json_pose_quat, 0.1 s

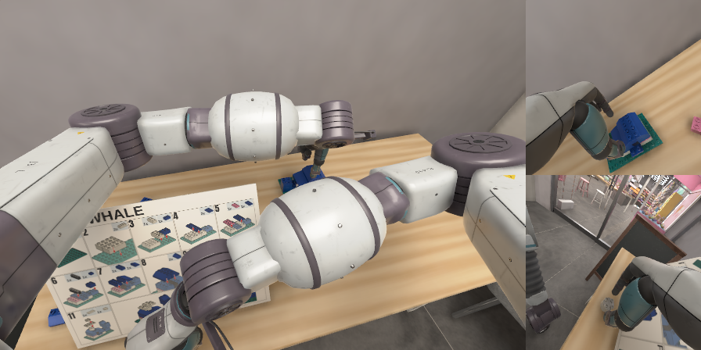R 242 189 56, -1 -1 -100, -47 88 0, 23, tips 21 28 153, 22 88 155, 9 54 93. L 759 -36 110, 0 0 -100, -93 -36 0, 38, tips 22 -18 153, 22 -98 155, 9 -54 92. Base. Head 11 46. Camera 227 14 594, 68 13 -72, 19 -98 0
{"right": {"position": [0.242, 0.189, 0.056], "rotation": [0.006, 0.243, -0.970, 0.002], "gripper": 0.023, "thumb": [0.021, 0.028, 0.153], "index": [0.022, 0.088, 0.155], "middle": [0.009, 0.054, 0.093]}, "left": {"position": [0.759, -0.036, 0.110], "rotation": [0.002, 0.825, -0.565, 0.000], "gripper": 0.038, "thumb": [0.022, -0.018, 0.153], "index": [0.022, -0.098, 0.155], "middle": [0.009, -0.054, 0.092]}, "base": [0.000, 0.000, 0.000], "head": [0.189, 0.807]}

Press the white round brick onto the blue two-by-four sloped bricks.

{"right": {"position": [0.242, 0.190, 0.056], "rotation": [0.005, 0.243, -0.970, 0.003], "thumb": [0.021, 0.027, 0.153], "middle": [0.009, 0.054, 0.094]}, "left": {"position": [0.744, 0.004, 0.118], "rotation": [0.003, 0.778, -0.628, 0.000], "gripper": 0.024, "thumb": [0.022, -0.028, 0.153], "index": [0.023, -0.088, 0.155]}, "head": [0.186, 0.808]}
